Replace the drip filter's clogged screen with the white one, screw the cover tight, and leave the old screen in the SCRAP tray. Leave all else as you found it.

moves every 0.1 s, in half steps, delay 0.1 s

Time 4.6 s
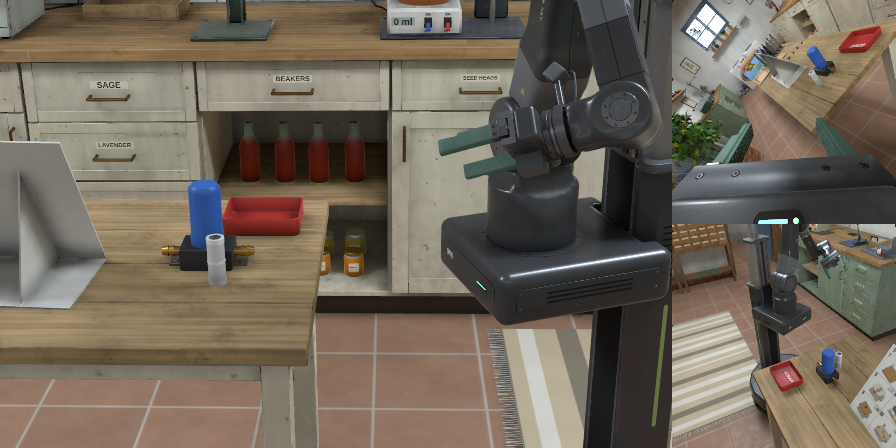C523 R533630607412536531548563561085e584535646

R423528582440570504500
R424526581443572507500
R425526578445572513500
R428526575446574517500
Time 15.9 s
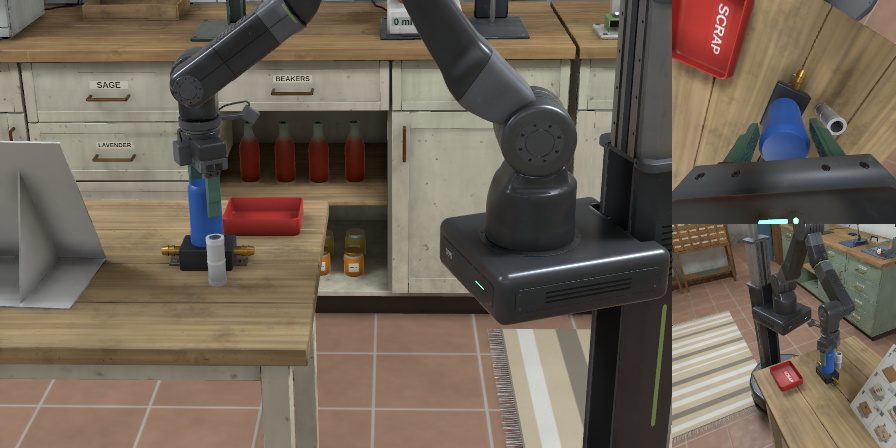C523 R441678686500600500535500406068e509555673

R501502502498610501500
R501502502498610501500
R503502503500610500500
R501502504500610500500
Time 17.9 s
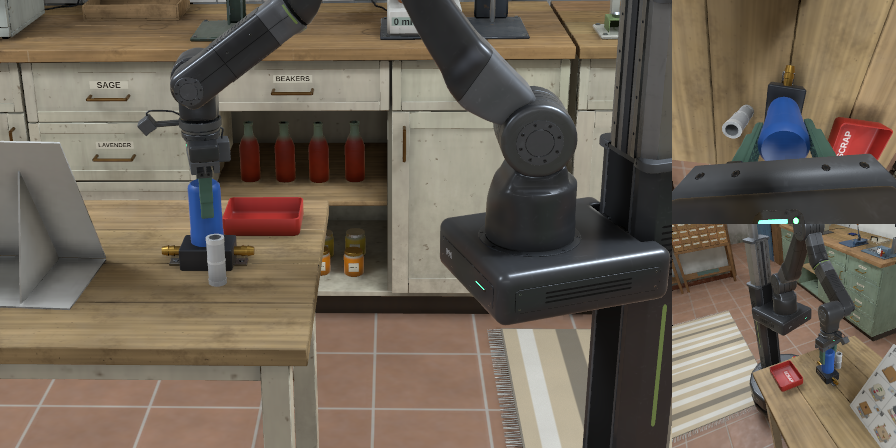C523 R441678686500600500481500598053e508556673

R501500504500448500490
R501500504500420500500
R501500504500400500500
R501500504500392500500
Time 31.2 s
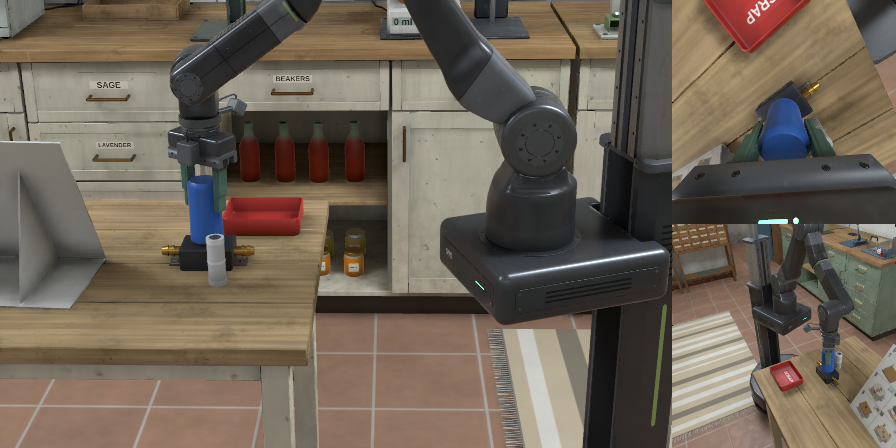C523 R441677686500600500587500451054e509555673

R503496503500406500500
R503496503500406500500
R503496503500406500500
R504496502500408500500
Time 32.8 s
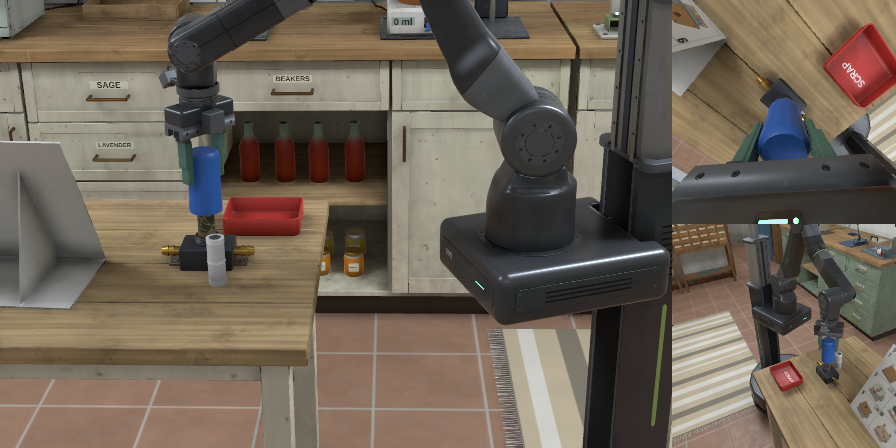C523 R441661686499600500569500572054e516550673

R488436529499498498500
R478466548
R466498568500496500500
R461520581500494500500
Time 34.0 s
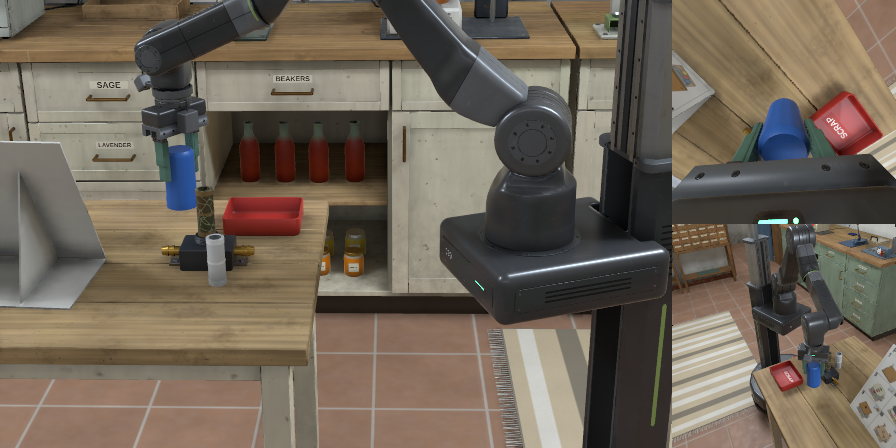C523 R427674713501600500565500576054e501564687

R503520503
hold
hold
hold
R501512502
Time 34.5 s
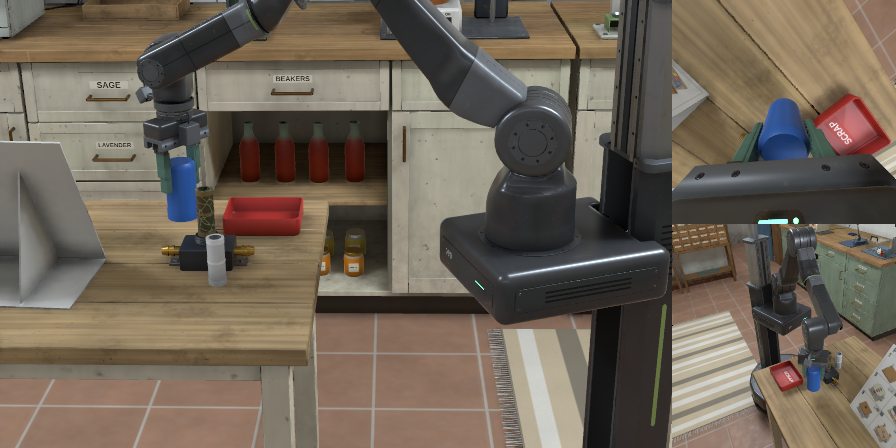C523 R427678714500600500565500576054e499566687

R501526502
R503540503
R503546503
R503540503
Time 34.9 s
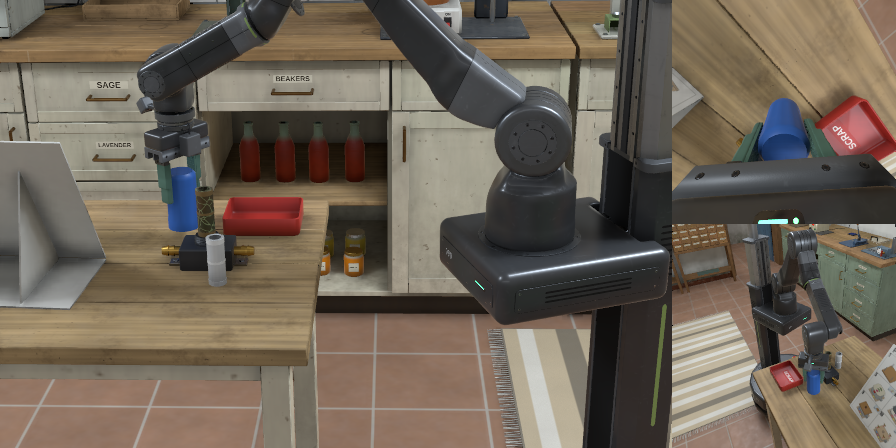C523 R427684714500600500565500576054e497568687

R501528502
R501518502
R501512502
hold
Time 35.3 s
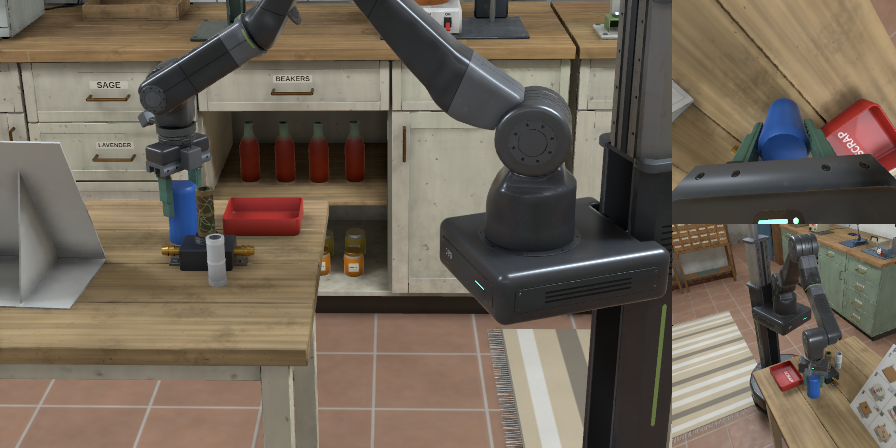C523 R427689713500600500565500576054e494571688

hold
R501506504500500500524
hold
hold
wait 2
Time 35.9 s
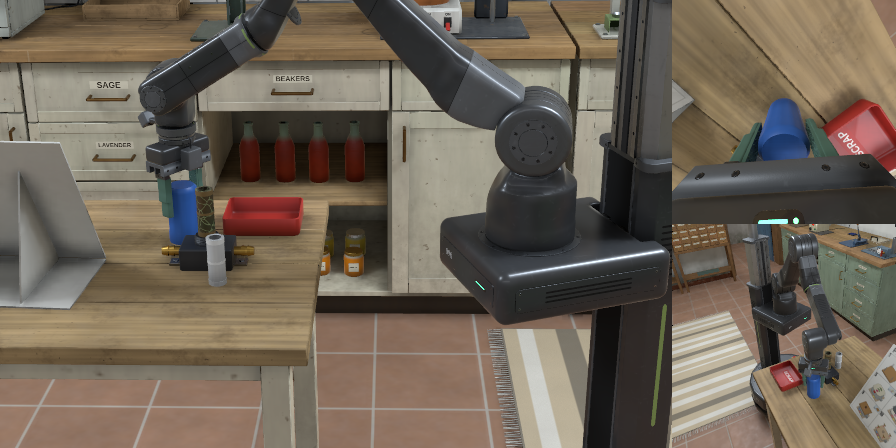C523 R427689714500600500565500576068e494572688

hold
R501494502
R501482502
R501458502
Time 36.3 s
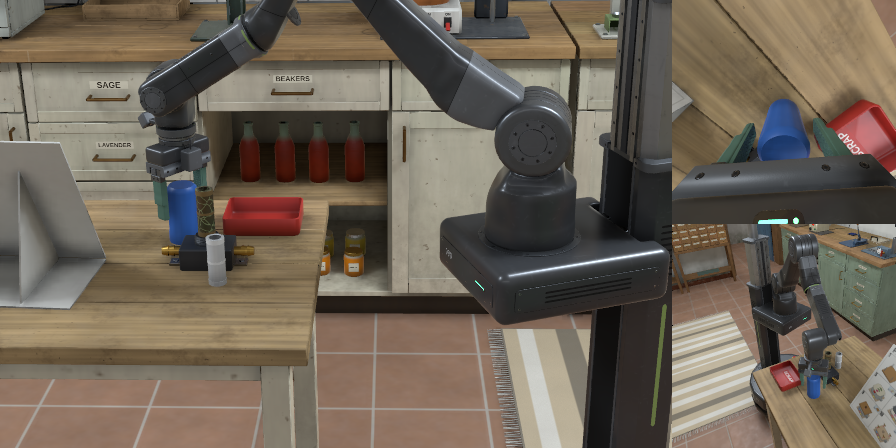C523 R427689714500600500565500576078e494571688

R503434500
R506426495504500505500
R511434485508500509500
R519454470513500515500
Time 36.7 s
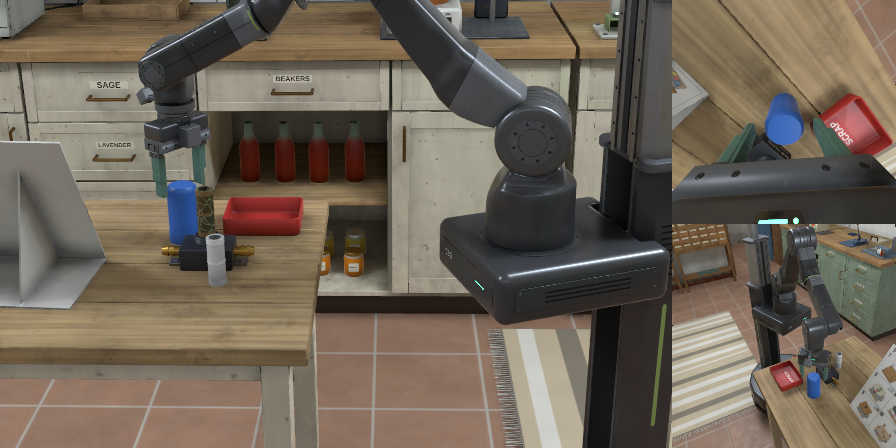C523 R427676713499600501565500576078e500564686

R524474458518502521500
R529484451522502526500
R529488451525502526500
R531490450526502528500
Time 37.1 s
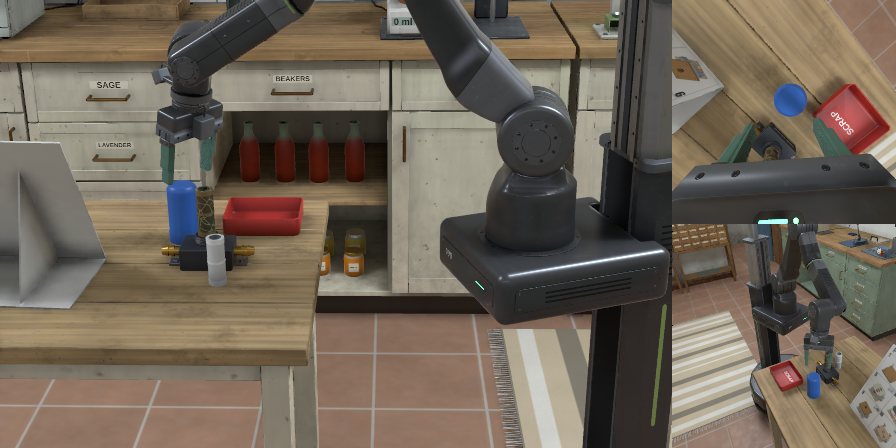C523 R432669704484598515566499575078e512553677

R529490448525502529500
R529490451521502527500
R524496458521502524500
R515510469517500520484
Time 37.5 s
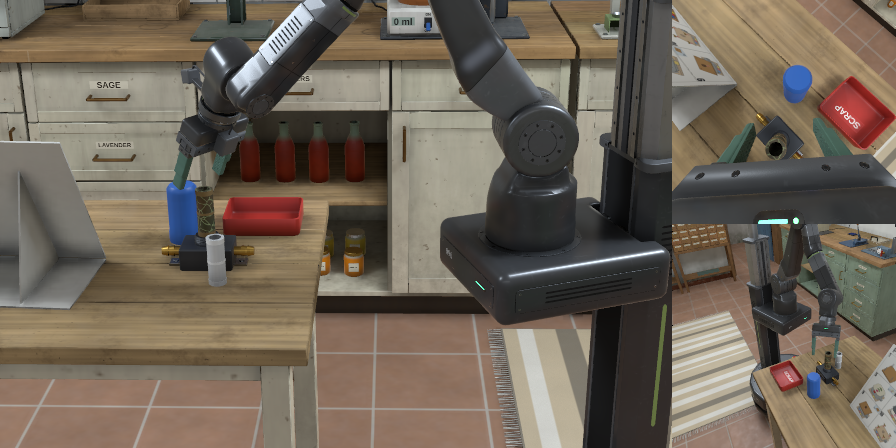C523 R438666693466588532567499574078e521547669

R506528482512500516500
R496542498508500512500
R488554510
R486552515
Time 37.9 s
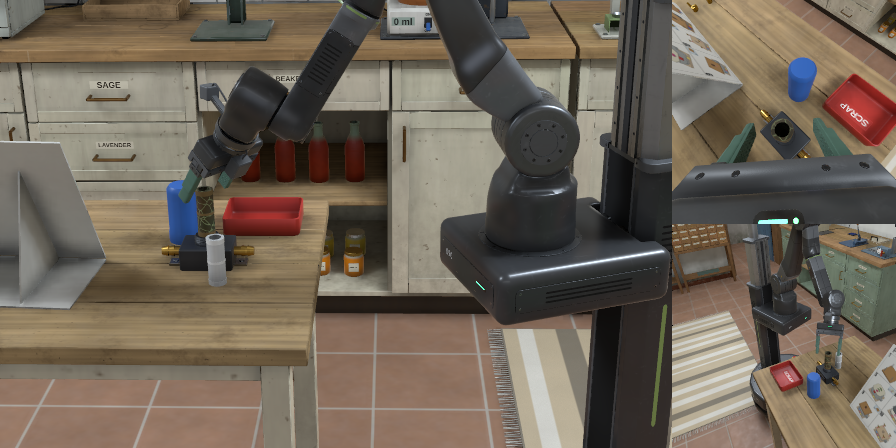C523 R440671687456580541568499574069e518549668

R490538513
R497520508
R500508506
hold
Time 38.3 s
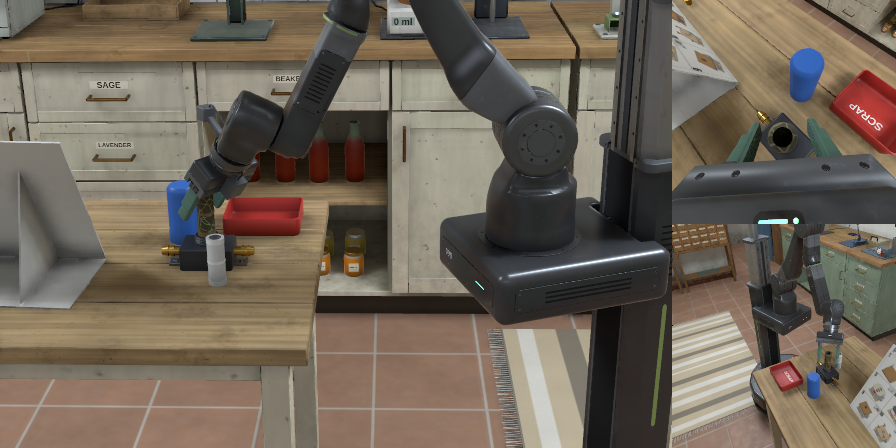C523 R437679689455579541568500574062e511554670

hold
R501504504500500500465
hold
hold
R504502505
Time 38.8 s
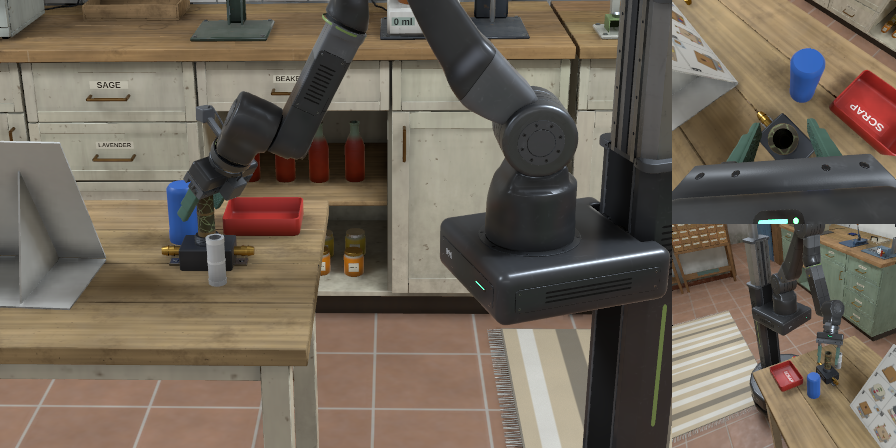C523 R437679689456579541568499574056e510554670

hold
hold
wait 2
R503494503
R503484503
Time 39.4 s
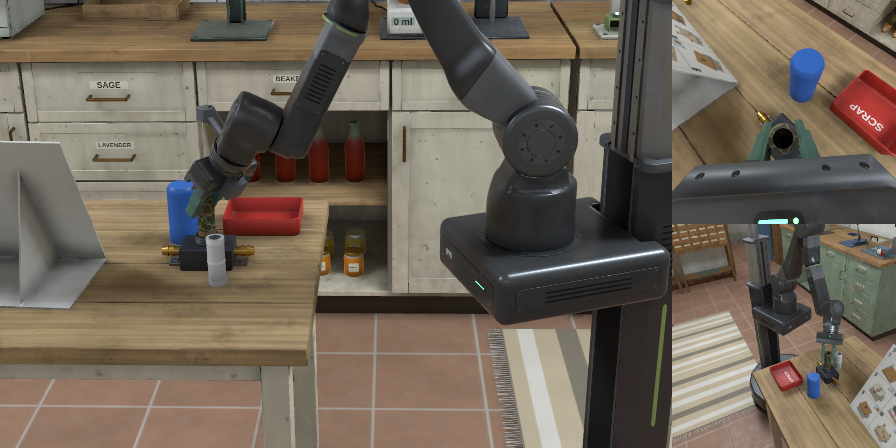C523 R437679689456579541568499574028e511554670

R502468506
R506458513500502500500
R517466533500508500500
R528482555501514502500
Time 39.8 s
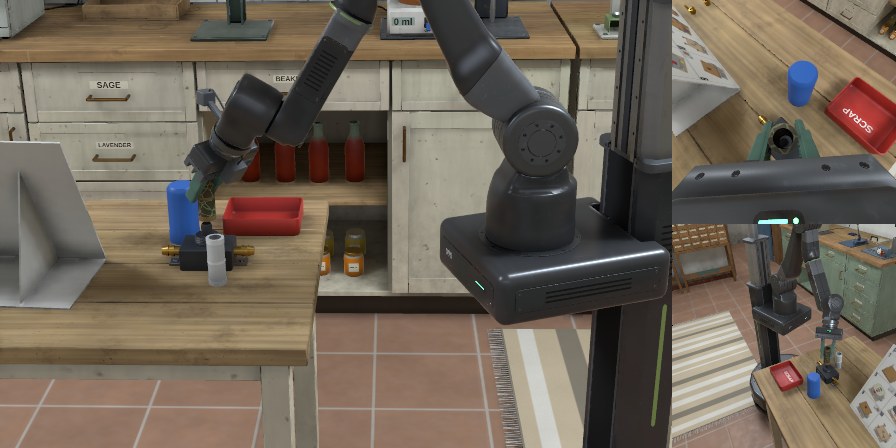C523 R438671691456579542569500573028e516550670

R539500580501518502500
R547510594500520500500
R552516600500522500500
R552518598500524500500
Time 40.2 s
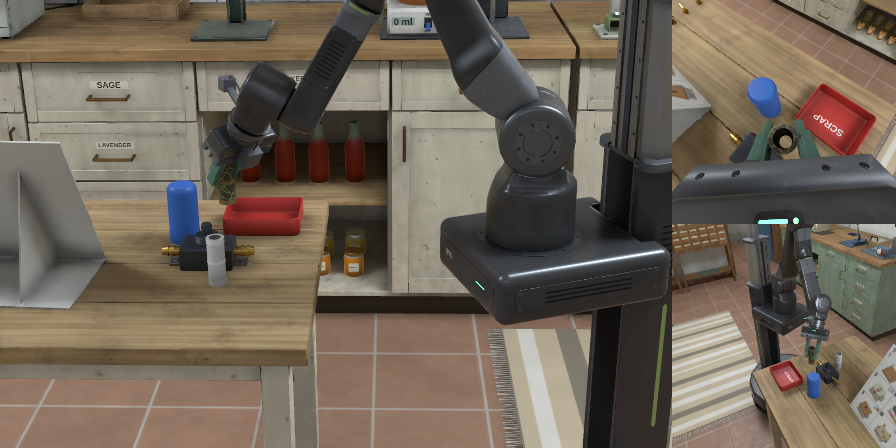C523 R447671708462579548578500563028e519548676

R552520595500524500500
R547518589500522500500
R538520572500516500500
R529522552500512500500
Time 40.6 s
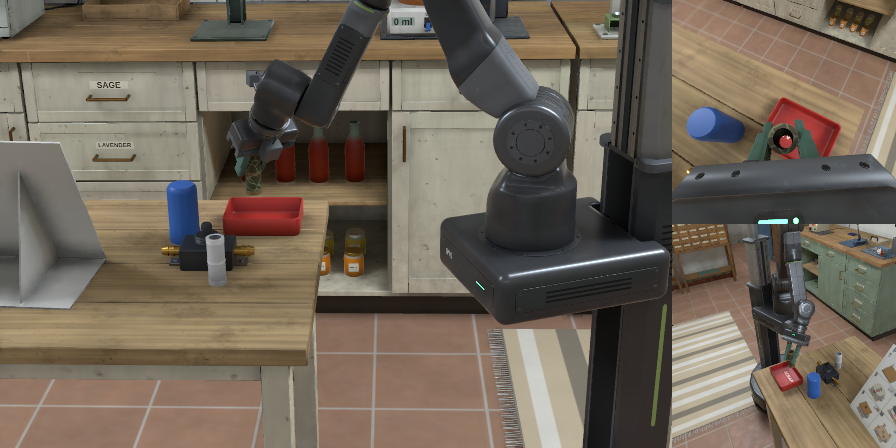C523 R457675727470579553587500549028e519549687

R517524533
R507524515
R504520505
R503514503
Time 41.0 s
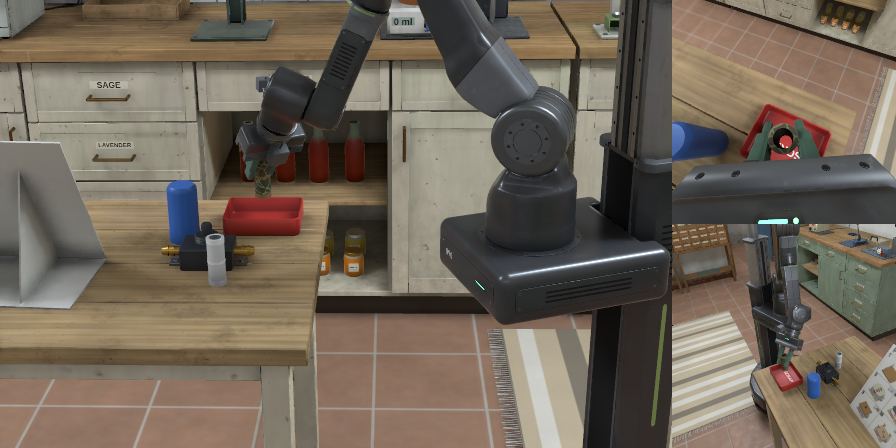C523 R460679732473579554589500545028e517551693

hold
hold
hold
R503512503
R503524503
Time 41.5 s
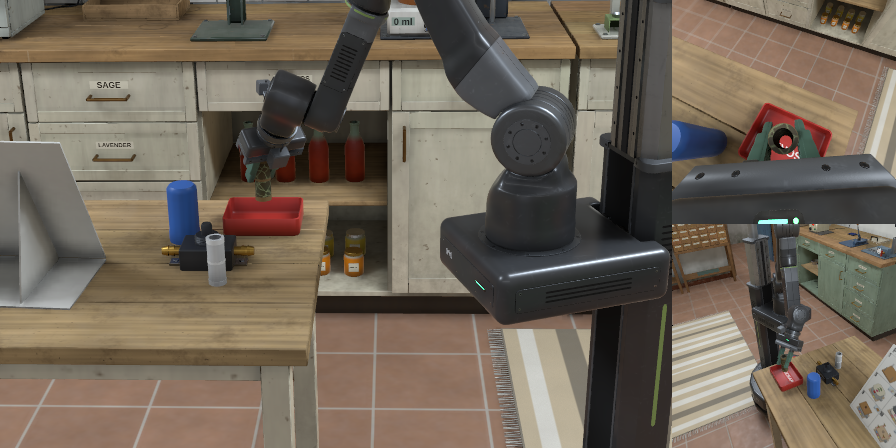C523 R460680732473579554589500546028e516552693

R503540503500502500500
R503548503
R501546504
R501536504
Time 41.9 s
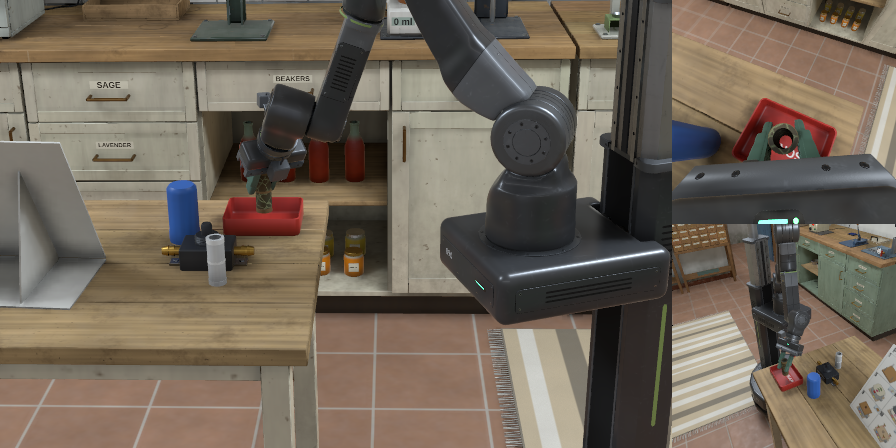C523 R460687732473579555589499545028e511557696

R501524502
R501514502
hold
R503506503
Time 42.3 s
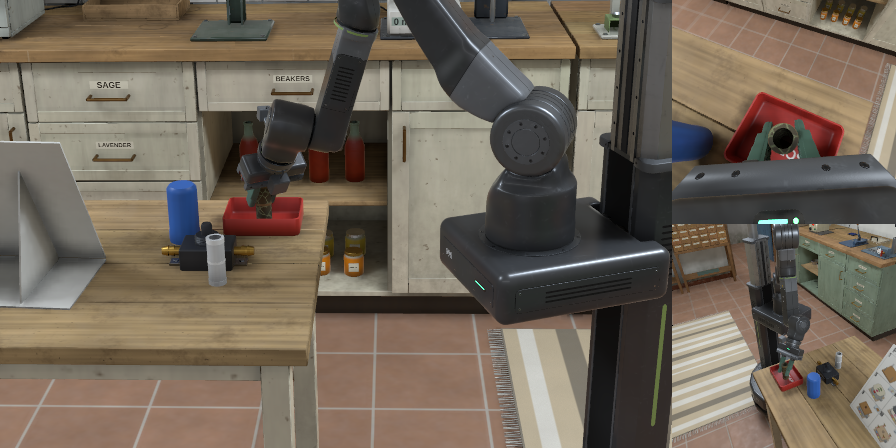C523 R460692732473579555589499545028e508560699

hold
hold
R503506503500500500534
hold
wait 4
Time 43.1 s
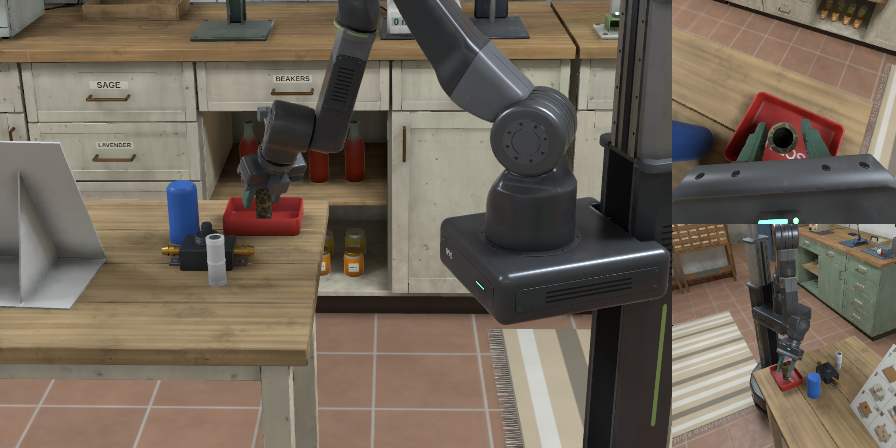C523 R460692732473579555589499545056e508561699

R504496502
R504488499
R508472493
R510452487
